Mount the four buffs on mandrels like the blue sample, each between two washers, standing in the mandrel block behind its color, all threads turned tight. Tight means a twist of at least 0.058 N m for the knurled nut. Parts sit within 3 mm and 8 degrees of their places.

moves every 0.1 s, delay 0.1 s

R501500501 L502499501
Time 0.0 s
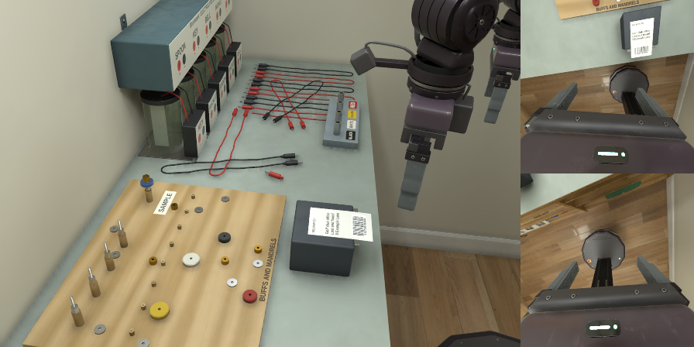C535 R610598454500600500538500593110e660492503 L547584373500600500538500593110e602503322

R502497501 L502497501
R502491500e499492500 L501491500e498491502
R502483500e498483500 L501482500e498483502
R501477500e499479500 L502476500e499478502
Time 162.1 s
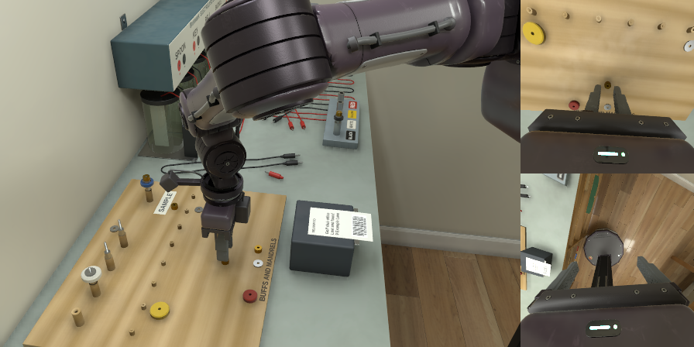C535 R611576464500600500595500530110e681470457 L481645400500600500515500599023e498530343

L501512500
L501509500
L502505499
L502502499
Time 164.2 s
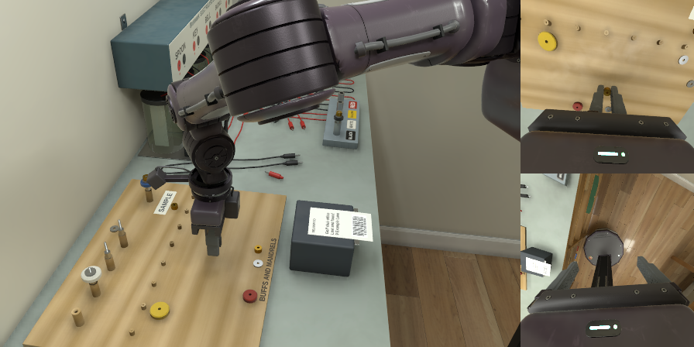C535 R611576464500600500595500530110e681470457 L475640397500600500507500600013e500530341

L445486481500485500500
L445489481500485500500
L447491481500485501500
L453493483500487501500
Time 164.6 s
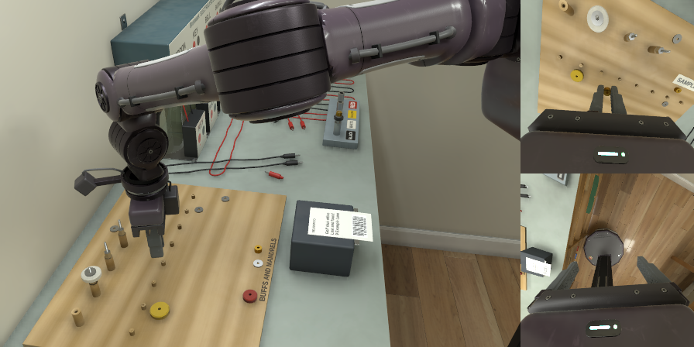C535 R611576464500600500595500530110e680469458 L451634389501600500484500599013e498531343

L461496485500489501500
L468499488500491501500
L475501490499493501500
L485502493499495501500
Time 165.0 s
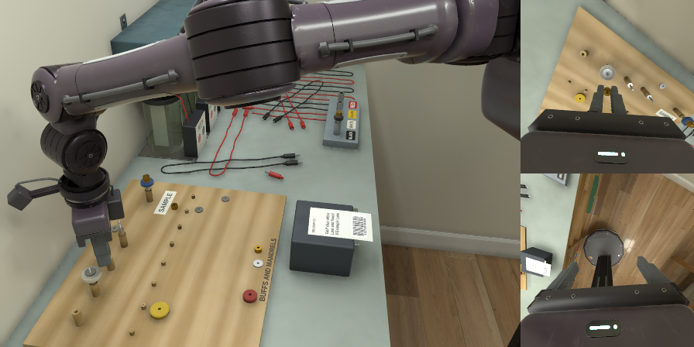C535 R611576464500600500595500530110e681469458 L432633383500600501467499594013e493532351

L493503496500497500500
L498501498
hold
hold
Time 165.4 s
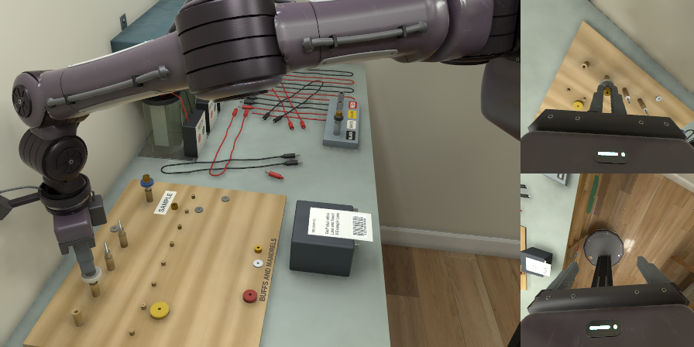C535 R611576464500600500595500530110e681469458 L427634381500600500462500593013e491533356

hold
hold
L501500500
L501501500
L502501499
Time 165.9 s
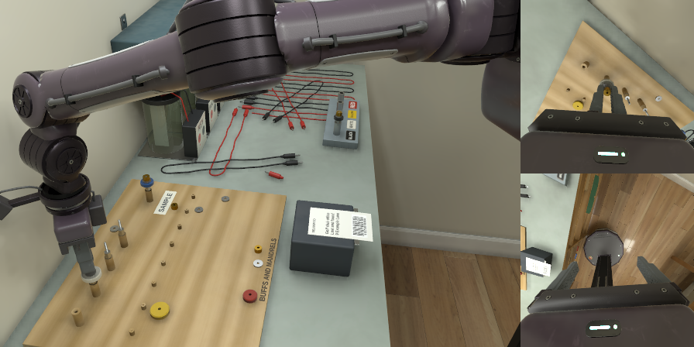C535 R611576464500600500595500530110e681469458 L427634381500600500463500593013e490533356

L502501499
L501501499
L501502499
L502502499
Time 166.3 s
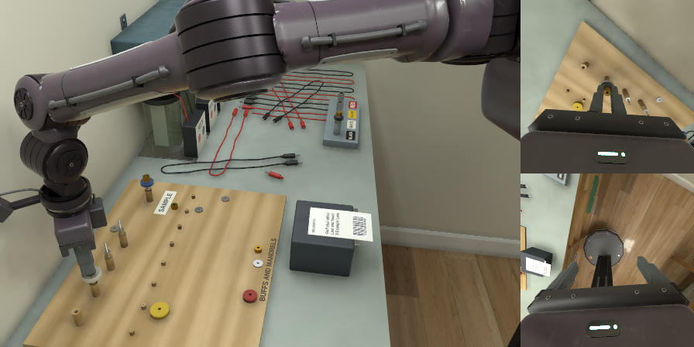C535 R611576464500600500595500530110e681469458 L427635381500600500463500593013e490533356

L502502500
L501501500
L501500499
hold
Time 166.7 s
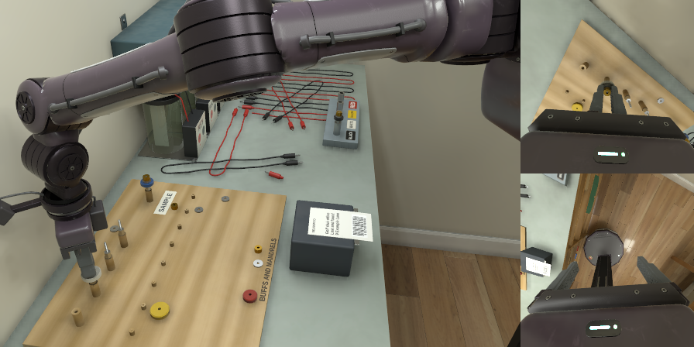C535 R611576464500600500595500530110e681469458 L427637381500600500462500593013e490533357

hold
L502502500
L502504500500503501500
L501504500500522500500
L501504500500542499500
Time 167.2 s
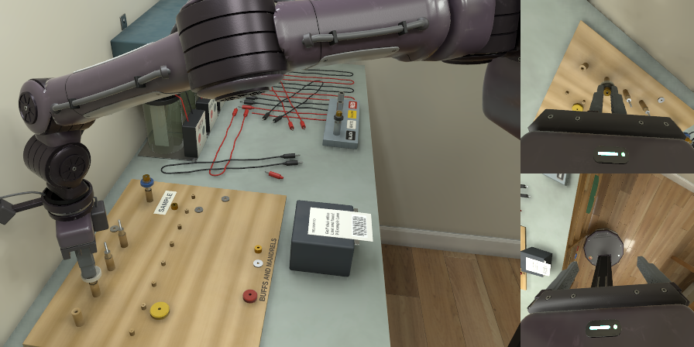C535 R612576464500600500595500530110e681469458 L427637381499600500469500595013e490533357

L501504500500550500500e499502503
L502504500500552500500e500502502
L502504500500552500500e499501503
L502504500500552500500
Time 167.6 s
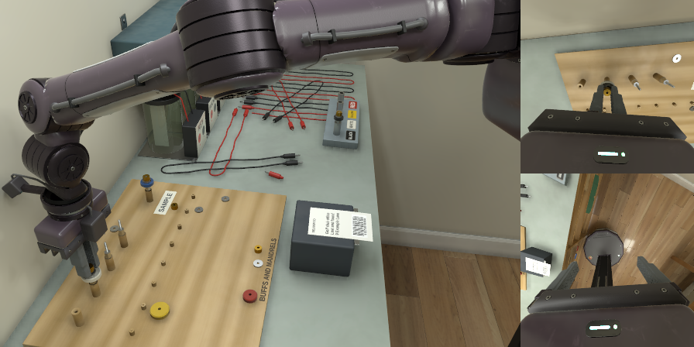C535 R611576464500600500595500530110e680470457 L427637381500600500541500591013e490533357

L502504500500552500500
L502504500500552500500
L502504500500552500500
L502504500500552500500
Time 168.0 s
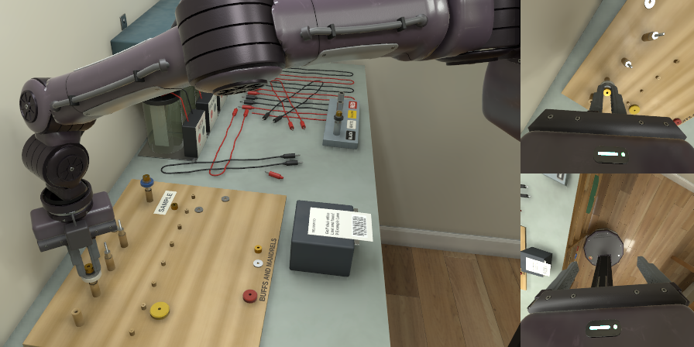C535 R611576464500600500595500530110e681470457 L428637381500600501597500526012e489532358

L502504500500552501500
L502504500500552501500
L502504500500552500500
L502504499499548500500
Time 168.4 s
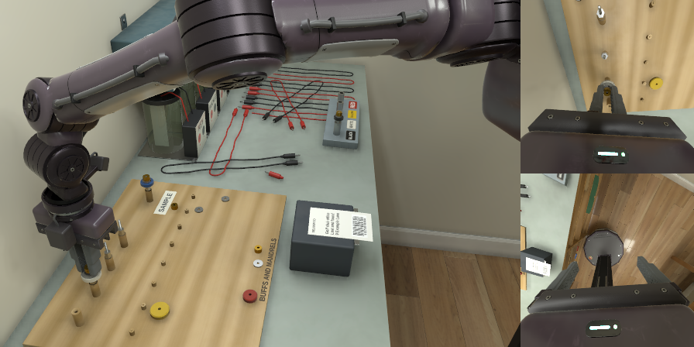C535 R611576464500600500595500530110e681470457 L428637381500600500591500459012e489531358

L502504500500530500500
L502504500500511500500
hold
hold
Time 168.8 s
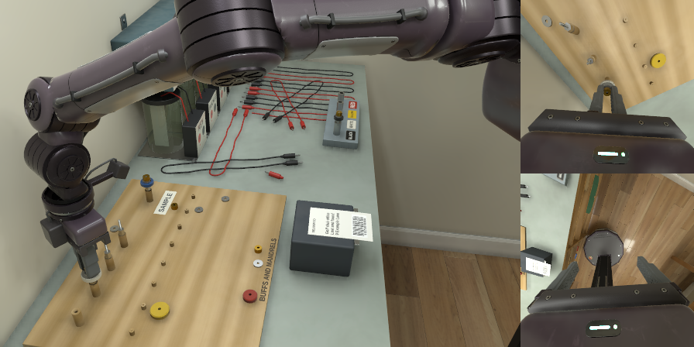C535 R611576464500600500595500530110e681470457 L428637381500600500570500429012e489530359

L502499500
L502493499e501502497
L501486499
L502480499
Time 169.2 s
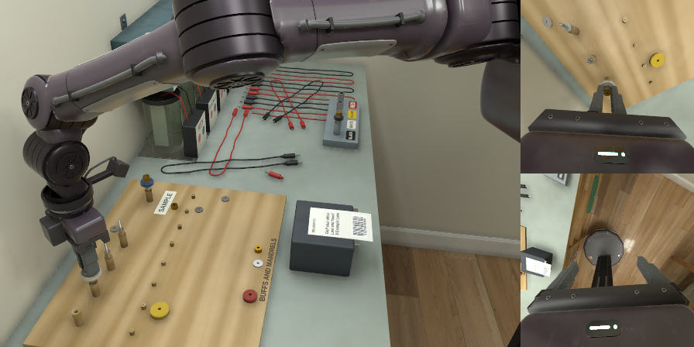C535 R611576464500600500595500530110e681470457 L428634381501600500570499429012e490530357

L502478499
L504478502500499500500
L511477511500497500500
L519477521500494500500
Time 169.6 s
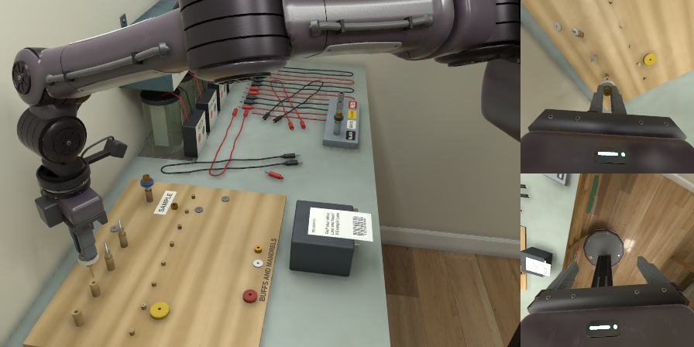C535 R611576464500600500595500530110e681470457 L429626382500600500571500430012e491528354

L530483533500492500500
L539492543500491500500
L542497547500491499500
L542499548500491499500
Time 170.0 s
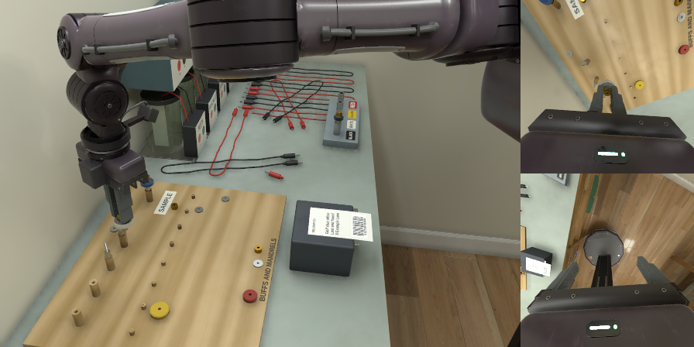C535 R611576464500600500595500530110e681470457 L442620398500600500579500439012e493526351

L542500547500490500500
L542499547501490500500
L542499547501491499500
L542499547500491499500
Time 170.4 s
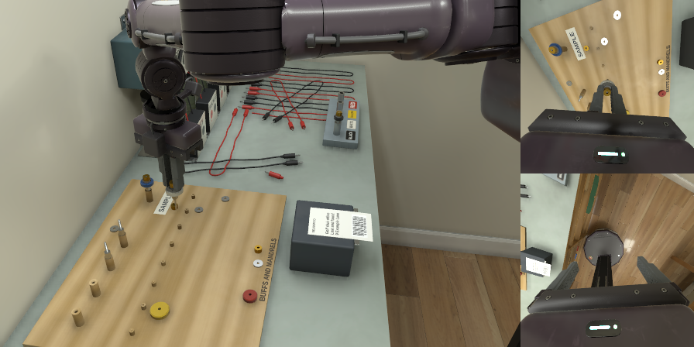C535 R611576464500600500595500530110e681470457 L460620420500600500587500451012e491528355

L541499547500490500500
L541499546500490500500
L542499547500490500500
L542499547500490500500e492514545
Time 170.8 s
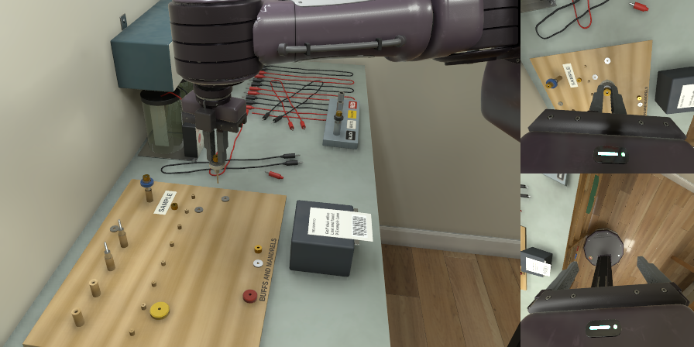C535 R611576464500600500595500530110e681470457 L480620444500600500594500466012e485536373

L542499546500491500500e495507549
L542499547500491500500e499503553
L541499547501490500500e503500555
Re497500502 L542500546501490499500e507492556
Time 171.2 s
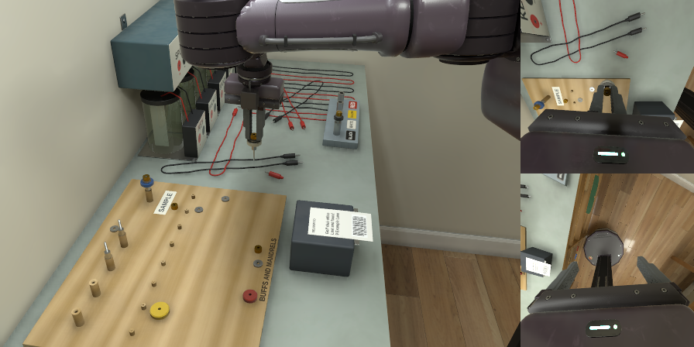C535 R611576464500600500595500530110e680469458 L498621466500600500598500480012e484538396

L542499546500491499500e512485558
Re498501501 L542499546500491500500e519481559
L542500546501490500500e525478557
L542499547501490500500e532476556
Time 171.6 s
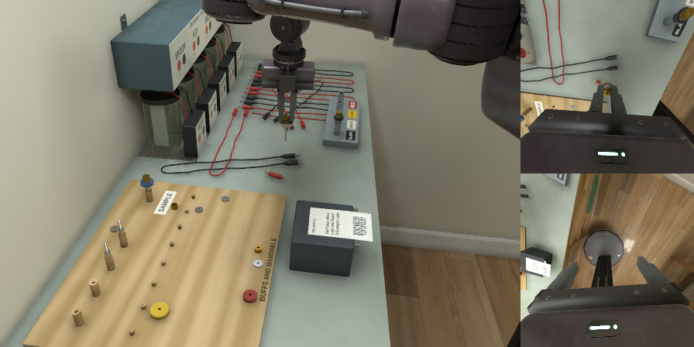C535 R611576464500600500595500530110e680469458 L514621484501600500600499493012e489533415

L541498547500491500500e538483554
L541499546500491500500e541498550
L541500545501491500500e542506544
L540500544501491500500
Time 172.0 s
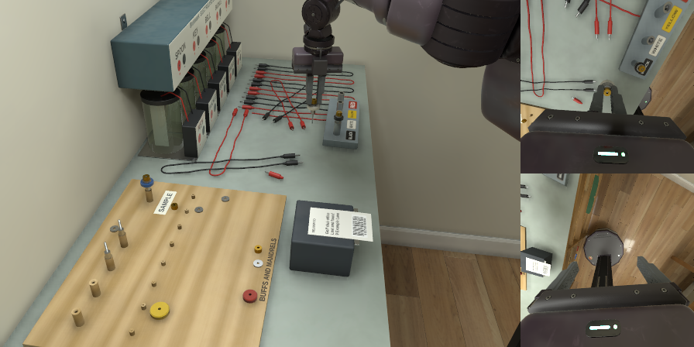C535 R611576464500600500595500530110e681470457 L534621508500600500600500509012e509527443

L536500539500492500500
L531501533500493500500
L524503526501494500500
L518505520501496500500
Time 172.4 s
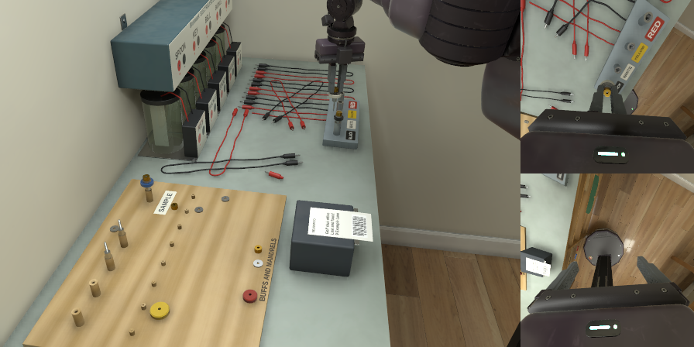C535 R611576464500600500595500530110e681470457 L547622523501600499598500520012e524530454

L511505511501498500500
L505504505501499500500
L501503501
L500501498500499500500
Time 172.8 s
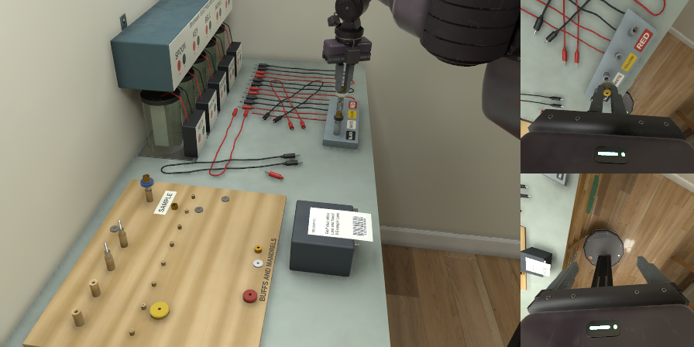C535 R612576464500600500595500530110e681470457 L551624528501600500597499523012e535533458

hold
hold
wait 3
L499499497
hold
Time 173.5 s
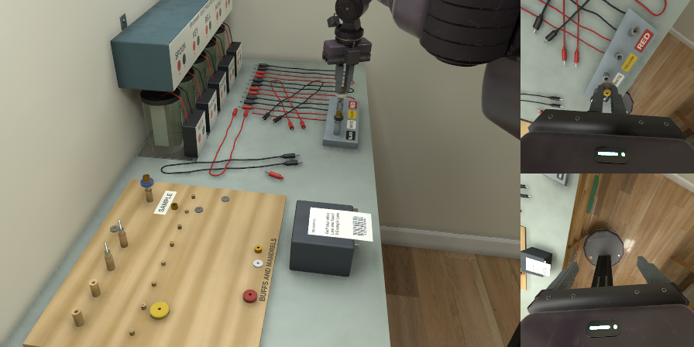C535 R611576464500600500595500530110e681470457 L551624528500600500597500524012e535534459

hold
hold
hold
L500501498
L500503498
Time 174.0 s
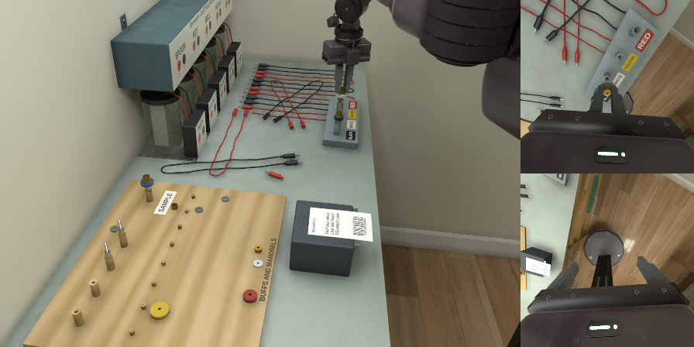C535 R611576464500600500595500530110e681470457 L551624528500600500597500524012e535533458

L500504498
L500504498
L500503498
L500502498
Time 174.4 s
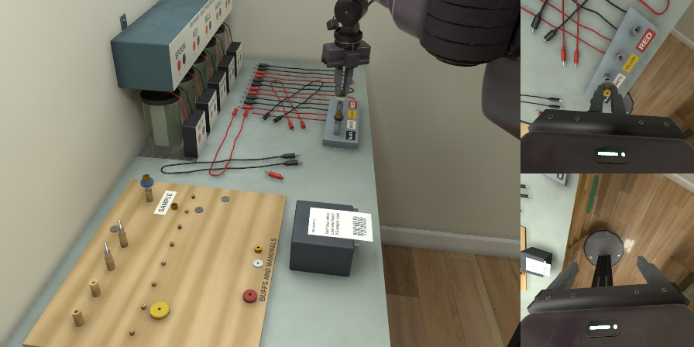C535 R611576464500600500595500530110e681470457 L551627528500600500597500524012e535535458

L500502497
L500503497
L500504498
L500504498
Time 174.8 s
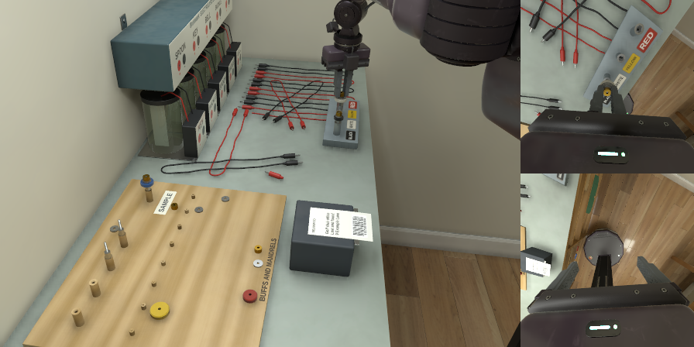C535 R611576464500600500595500530110e681470457 L551628528500600500597500524012e535535459

L501504498
L500504498
L500505498
L500505498
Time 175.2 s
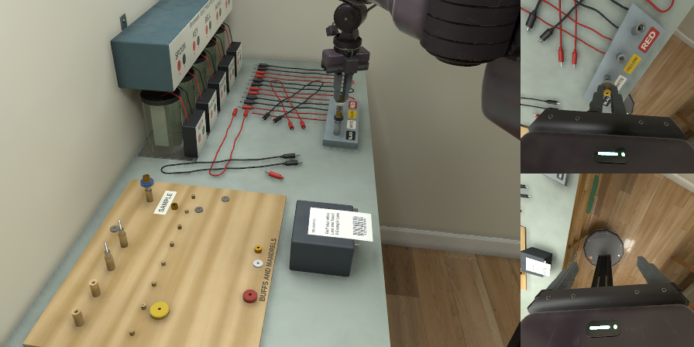C535 R611576464500600500595500530110e681470457 L551630528500600500597500524012e536537459

L501504498
L500503498
L500502498
L500502498
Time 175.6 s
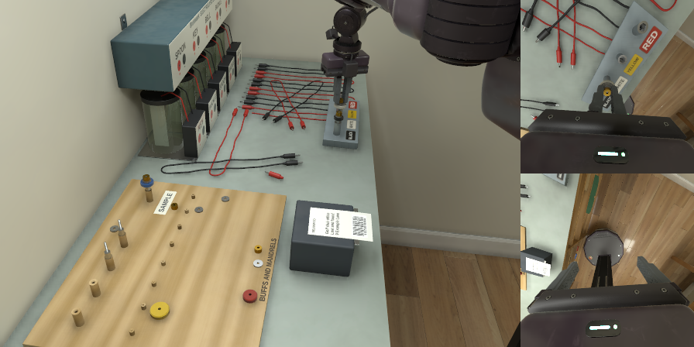C535 R611576464500600500595500530110e681470457 L551633528500600500597500524012e537538459

L500502498
hold
L500500498
hold
hold
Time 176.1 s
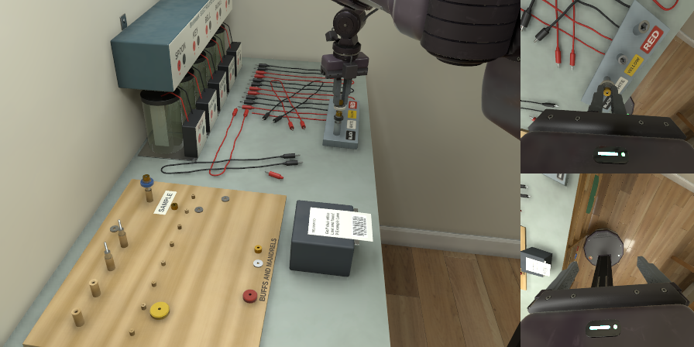C535 R611576464500600500595500530110e681470457 L551634528500600500597500524012e537539459

hold
L500500498500504500500
L501500498500525500500
L501500498500547500500e507491502
L501500498501556500500
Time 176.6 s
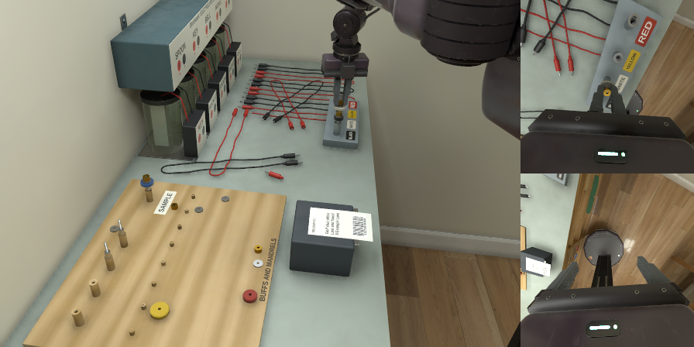C535 R611576464500600500595500530110e681470457 L551634528500600500600500497012e537538459

L501500497501557500500
L501500497500557500500e505499503
L501500498500558501500
L501500498500557500500e505503502
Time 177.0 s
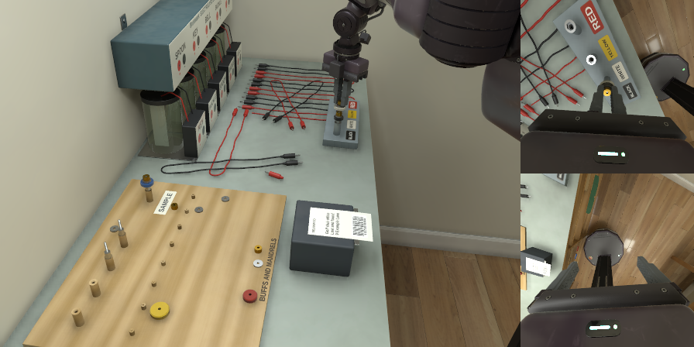C535 R611576464500600500595500530110e681470457 L551634528500600500562500421012e538534459

L500500497500557500500e502506501
L500500497500557500500
L500500497500558500500e503502501
L500500497500558500500e502506501
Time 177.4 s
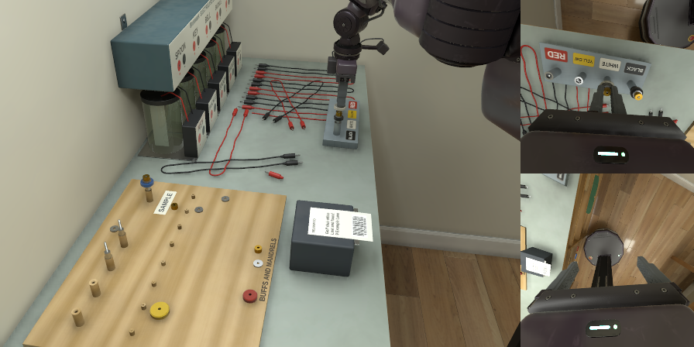C535 R611576464500600500595500530110e681470457 L551634528500600500478500402012e538533459

L500500497500557499500
L500500497500558500500e502503501
L500500498500558500500
L500500498500557500500e503504501
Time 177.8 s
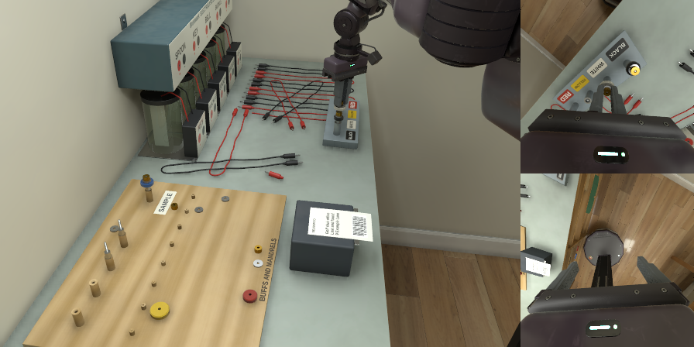C535 R611576464500600500595500530110e681470457 L551634528500600500411500455012e538533459

L500500498500558500500e503505502
L499500498500558500500e503503500
L500500498500557500500e503503501
L500500498500557500500e503503501
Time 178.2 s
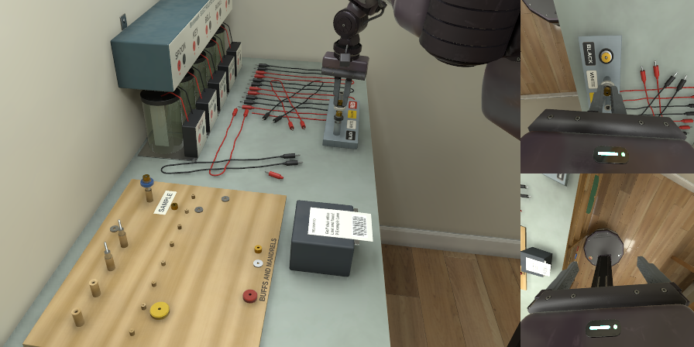C535 R611576464500600500595500530110e681470457 L551634528499600500409499541012e538533459

L500500498500558500500e503503500
L500500499500558499500e504502500
L500500499500554499510
L500500498500533500509
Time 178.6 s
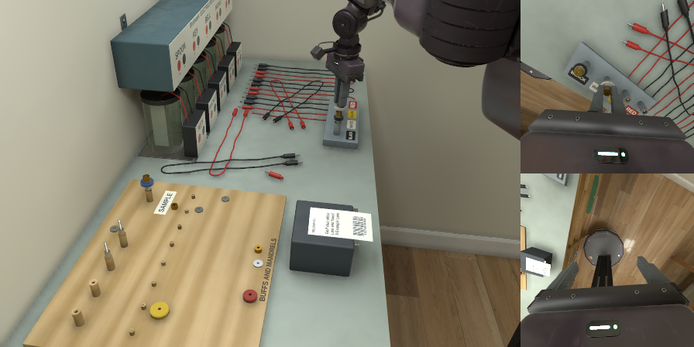C535 R611576464500600500595500530110e681470457 L550634528500600500473500596012e537533459

L500500498500511500500
hold
hold
hold
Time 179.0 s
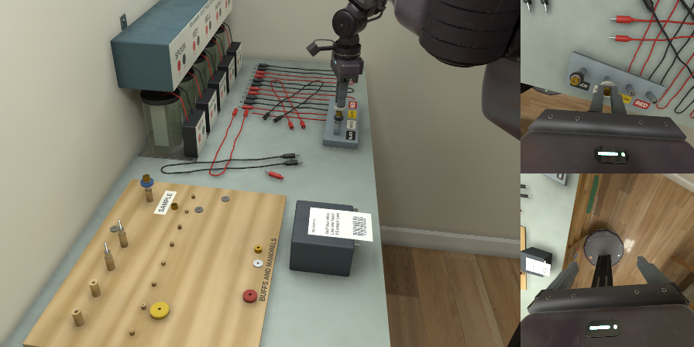C535 R611576464500600500595500530110e681470457 L550634528500600500492500600012e538531459

hold
hold
L500498499500496500500
L500497499500476500500
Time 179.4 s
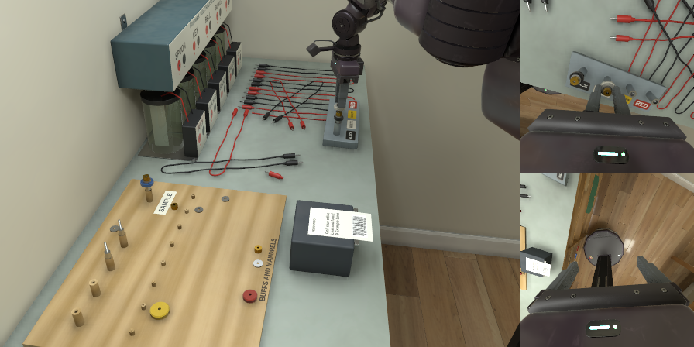C535 R611576464500600500595500530110e681470457 L550634528500600500491500600021e538531459

L501497498500454500500
L500498498500445500500
L500499498500443500500
L500499498500443500500
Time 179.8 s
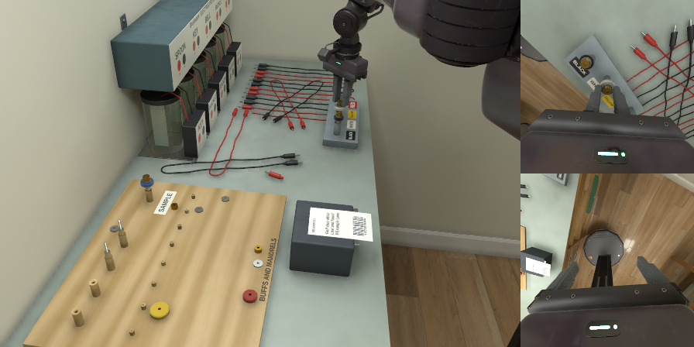C535 R611576464500600500595500530110e681470457 L551633528500600500430500572021e537535459

L500499498500444500500
L500499498500443500500
L500500497499443500500
L500499498500443500500e505507501
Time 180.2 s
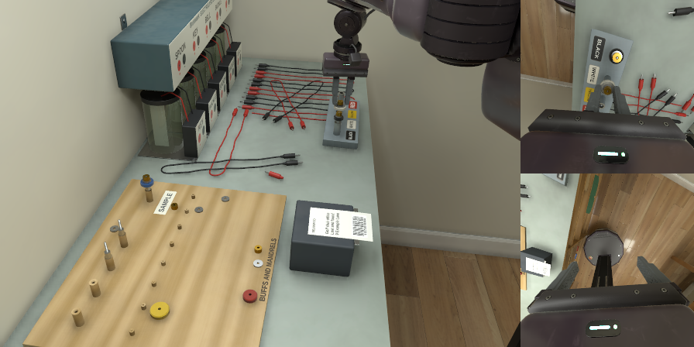C535 R611576464500600500595500530110e681470457 L551633528500600500400500492021e536540459

L501499498500444500500e504501500
L500499498500444500500e505500502
L500499498500443500500e505501502
L500498498500443500500e504501501
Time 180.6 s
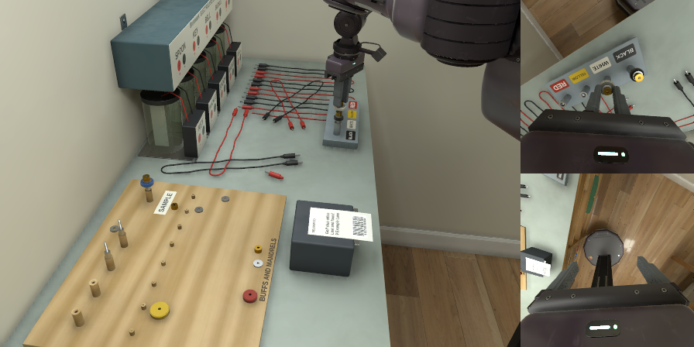C535 R611576464500600500595500530110e681470457 L551633528500600500441500419021e536541459

L500499498500443500500
L500499498500444500500e505502502
L500500497500443500500e504498502
L500499498500443500500
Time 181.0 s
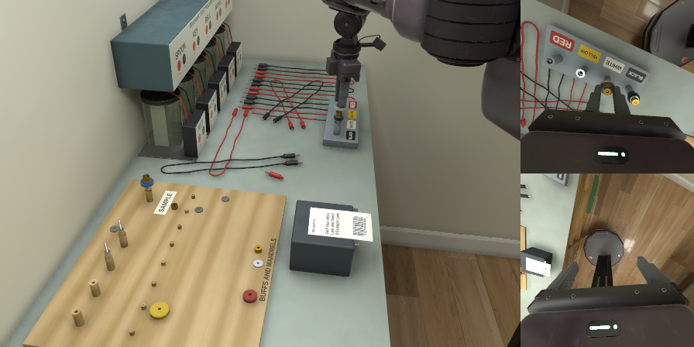C535 R611576464500600500595500530110e681470457 L551633528500600500524500403021e536542459

L500499497500443500500e504502502
L500499497500443500500e504500502
L500499498500443500500e505500501
L500499498500443499500e504501502
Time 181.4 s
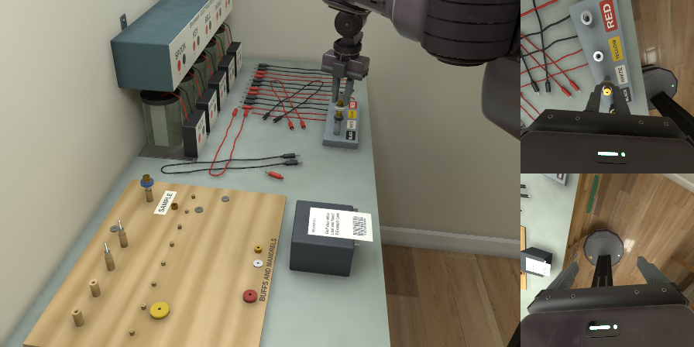C535 R611576464500600500595500530110e681470457 L551633528500600500590500457021e536541459

L501499498500444500500e506502502
L500499498500444500500e505502501
L500499497500447500478
L499499497500467500500
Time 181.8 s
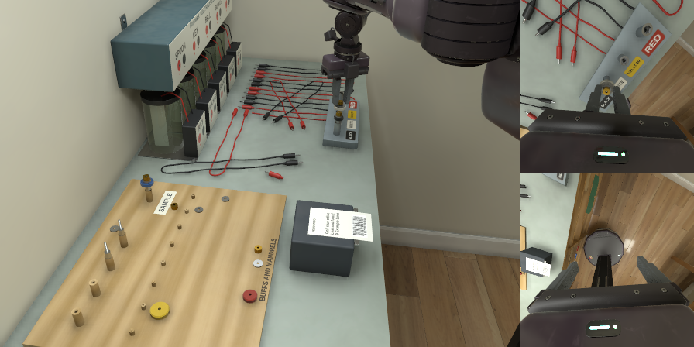C535 R611576464500600500595500530110e681470457 L551633528500600500592500540021e536541459

L500500497500489500500
hold
L500499498500504500500
L500499498500524500500
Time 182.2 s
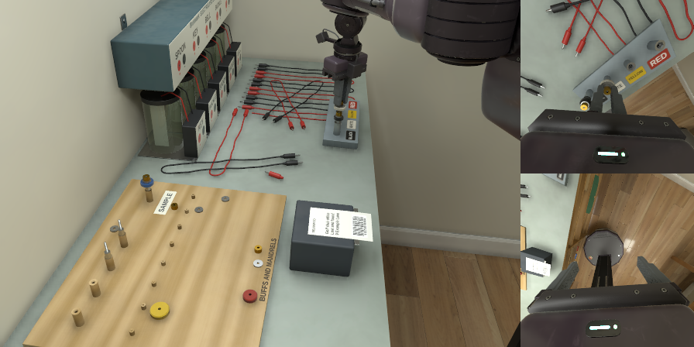C535 R611576464500600500595500530110e681470457 L551633528500600500583500556013e536543458

L500499498500545500500
L500499498500555500500
L500499498500556500500e506489503
L500499498500556500500
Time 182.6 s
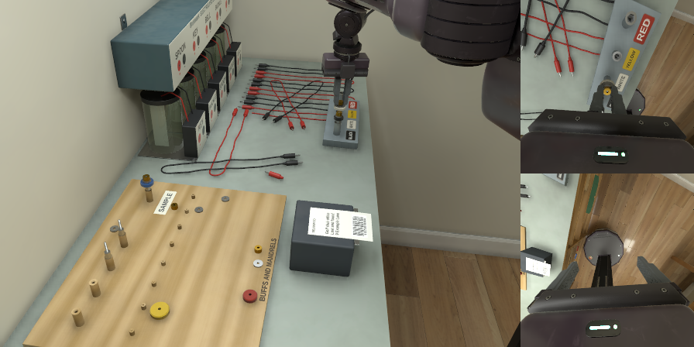C535 R611576464500600500595500530110e681470457 L551633528500600500600500492013e537540459

L500499498500556500500
L501499498500556500500
L500499498501555500500
L500499498501555500500e503494500
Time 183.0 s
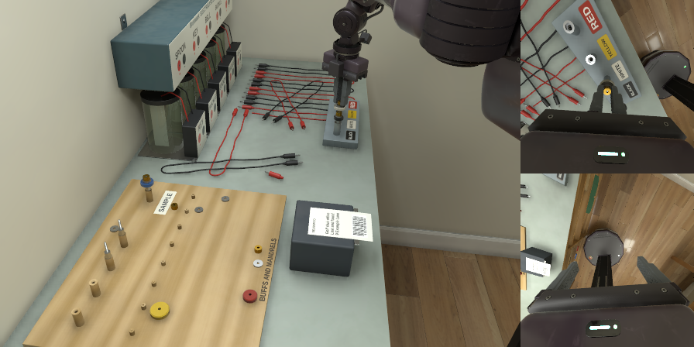C535 R611576464500600500595500530110e681470457 L551633528500600500559500419013e538535459

L500499498500556500500e505501502
L500499498500556500500e505503501
L500499498500556500500e505503500
L500499498500556500500e505502502
